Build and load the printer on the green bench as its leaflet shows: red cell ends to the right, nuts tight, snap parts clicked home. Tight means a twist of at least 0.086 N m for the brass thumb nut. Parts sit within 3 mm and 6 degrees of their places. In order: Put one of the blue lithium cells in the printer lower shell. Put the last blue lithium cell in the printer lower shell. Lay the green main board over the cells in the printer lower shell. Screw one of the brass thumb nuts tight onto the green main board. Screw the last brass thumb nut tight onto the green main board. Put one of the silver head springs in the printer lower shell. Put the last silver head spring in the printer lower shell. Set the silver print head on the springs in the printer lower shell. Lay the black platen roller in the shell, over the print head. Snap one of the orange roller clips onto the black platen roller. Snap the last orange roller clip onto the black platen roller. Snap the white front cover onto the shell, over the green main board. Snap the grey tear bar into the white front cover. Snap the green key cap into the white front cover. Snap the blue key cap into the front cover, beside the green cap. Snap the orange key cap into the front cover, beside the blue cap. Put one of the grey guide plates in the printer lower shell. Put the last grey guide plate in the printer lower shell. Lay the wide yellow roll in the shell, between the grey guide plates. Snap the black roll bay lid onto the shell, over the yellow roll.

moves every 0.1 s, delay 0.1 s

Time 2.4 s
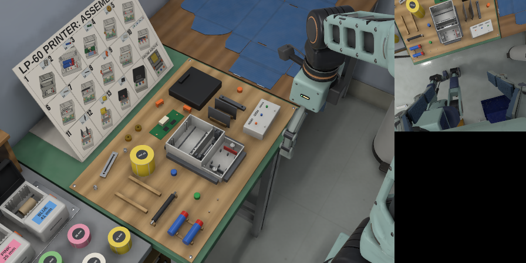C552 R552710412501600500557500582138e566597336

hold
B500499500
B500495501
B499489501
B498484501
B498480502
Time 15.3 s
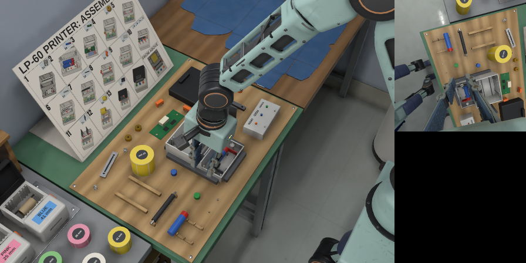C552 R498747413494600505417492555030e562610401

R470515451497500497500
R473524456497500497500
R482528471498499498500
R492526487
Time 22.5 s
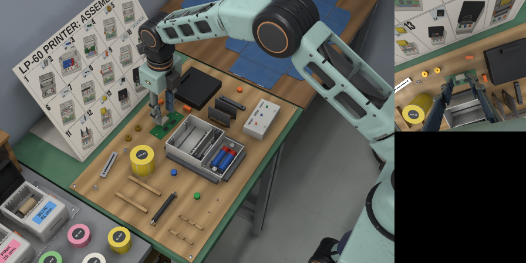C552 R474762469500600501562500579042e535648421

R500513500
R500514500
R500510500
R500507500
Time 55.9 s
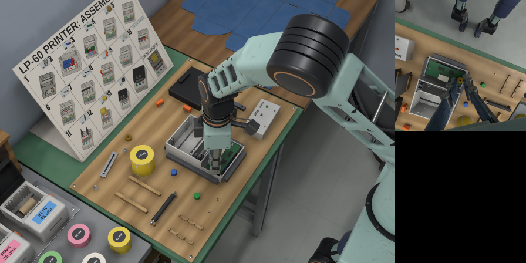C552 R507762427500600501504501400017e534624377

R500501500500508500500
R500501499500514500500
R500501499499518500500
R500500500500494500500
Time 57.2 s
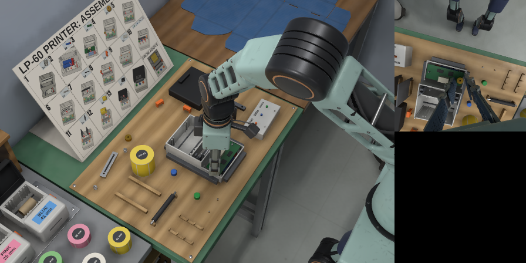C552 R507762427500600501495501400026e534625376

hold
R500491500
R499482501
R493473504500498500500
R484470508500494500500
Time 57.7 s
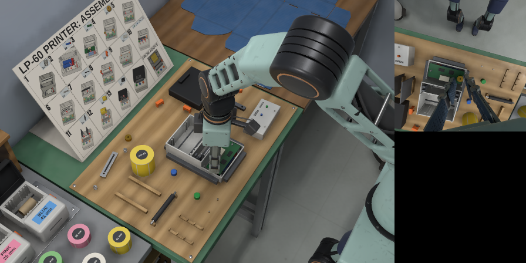C552 R507758427500600501495501400026e536622375

R470480515500487500500
R457492522500480500503
R452500525499476499500
R452501524500473500500
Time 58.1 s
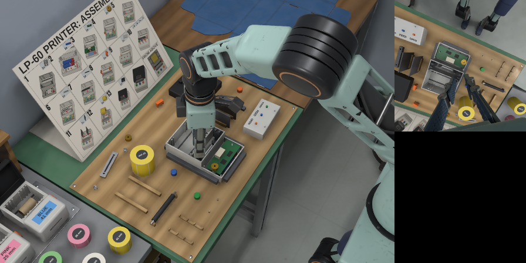C552 R494749433500600501514501401028e534624376

R453501524500471501500
R453501524500471501500
R453504524500472501500
R453508524500472501500
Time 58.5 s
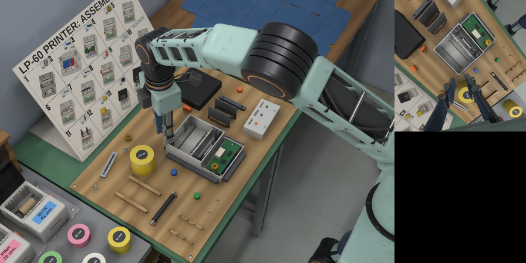C552 R474749443501600500553500416029e525636387

R456516523500474502500
R460523521500477502500
R473526514500483501500
R487524506500490502500
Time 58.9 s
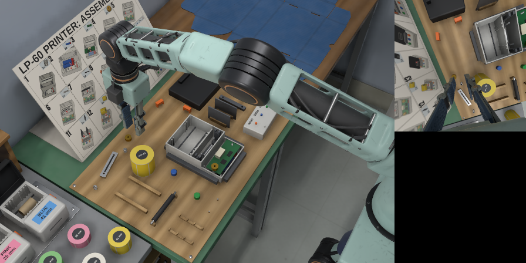C552 R454755452502600500582499443029e518658400

R495514502500495502500
hold
hold
hold
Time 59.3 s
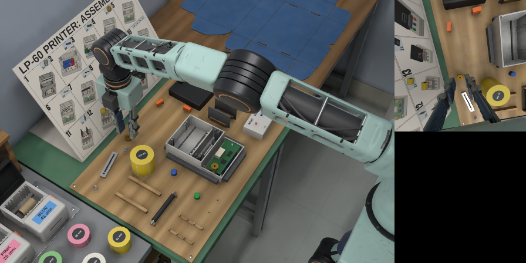C552 R451762454501600500588499452029e517665404

R499506500501501501500
R499512500
R500513500
R500511500
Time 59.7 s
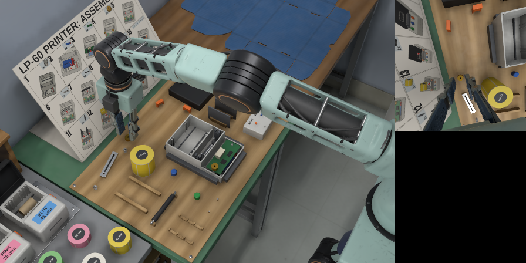C552 R450765454500600501587500451029e517666404

R499507500
R499505500
hold
hold
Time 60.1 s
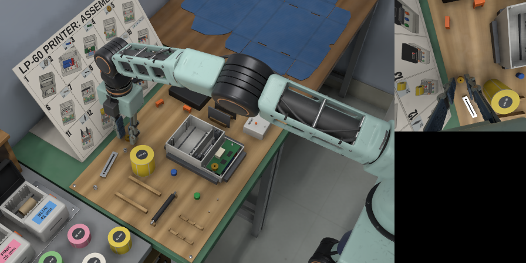C552 R450768454500600501587500451029e517668404

R500500500500500500483
hold
hold
hold
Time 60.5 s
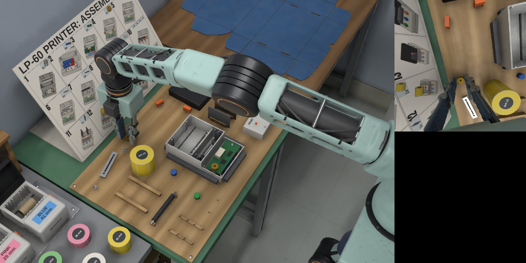C552 R450768454500600501587500451020e517668404

hold
hold
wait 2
R501491499
R503481499500499500500
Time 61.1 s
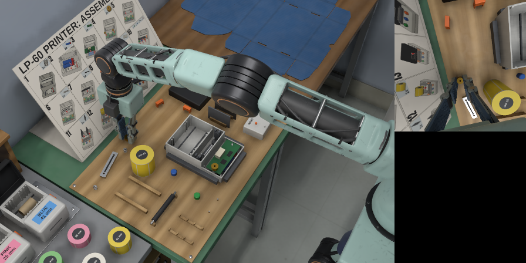C552 R450768454500600501587500451017e517668404

R510471498501493500500
R518467498500485500500
R525470496500472500500
R530478495500461499500
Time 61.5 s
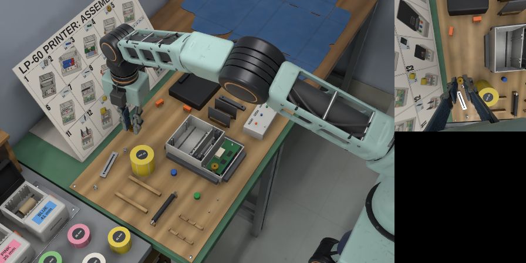C552 R456755453499600501594501467017e519656401

R531486495500457499500e517467497
R530490496500455499500
R529493496500454499500
R528495496500454499500
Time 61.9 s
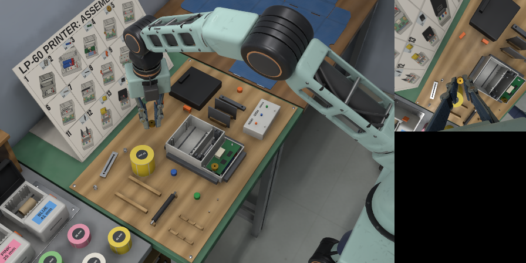C552 R470750452499600501595501532017e528639400

R527497496500455499500
R526498496500454499500
R526498496500454500500
R526499496500453500500
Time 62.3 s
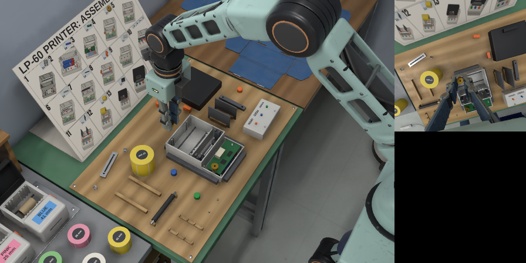C552 R482748450500600501551500586017e537629403

R526500496500454499500
R526500496500454499500
R526500496499454500500
R527500496500453500500
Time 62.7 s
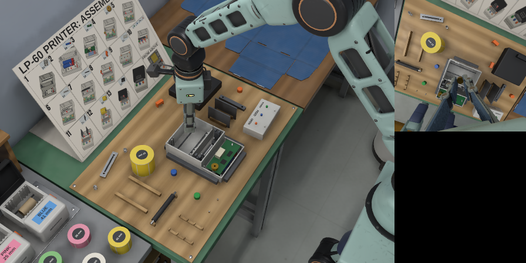C552 R493748449500600500483500599017e547623408

R528501496500454499500
R528502496500454499500
R528503496500454500500
R530506495499455500500
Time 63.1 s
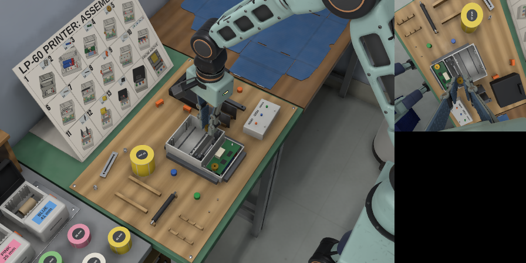C552 R506749447501600500423500564017e557618412

R530510495500455500500
R528515496500457500500
R520518497500466499500
R511518498500476499500
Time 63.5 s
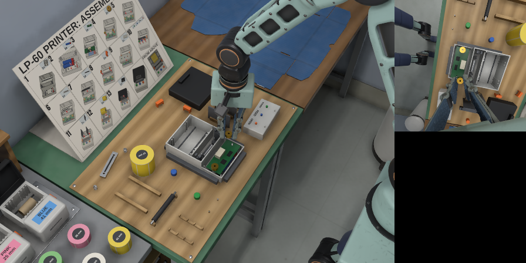C552 R518754445501600500400501503017e566616416

R504511499500487500500
R501503500
hold
R500500500
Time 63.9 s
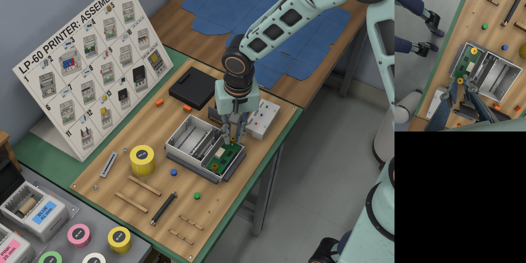C552 R520758445501600500401501487017e567618420

R500501500
R500503500
R500506500
R500507500
R500505501
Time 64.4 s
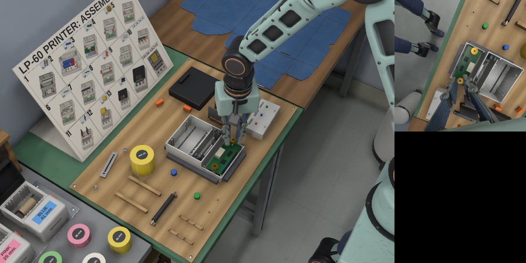C552 R520760445501600500401501487017e566619420

R500504501
R500504500
hold
hold
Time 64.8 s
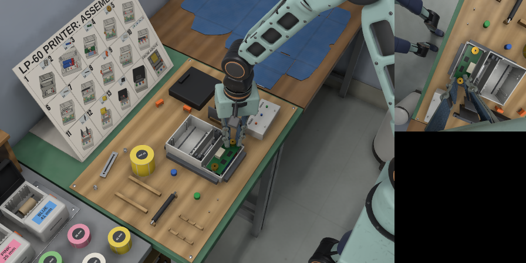C552 R520762445501600500401501487017e565620421

R500501500500525500500
R500501500500549500500
R500501499500557500500
R500501499500559500500e483498483
